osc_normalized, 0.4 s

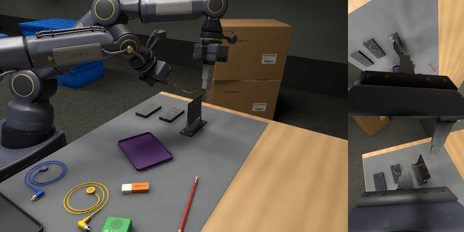R 435 447 937, 13 68 -72, 99 -14 6, 0. L 529 505 951, 10 -24 -97, 91 -37 18, 0. Camera 899 -139 1240, -54 70 -48, 79 61 1

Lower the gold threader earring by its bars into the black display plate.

[0.135, 0.030, 0.000, 0.041, -0.005, -0.014, 1.00, 0.149, -0.014, 0.004, -0.013, -0.013, -0.038, 1.00]
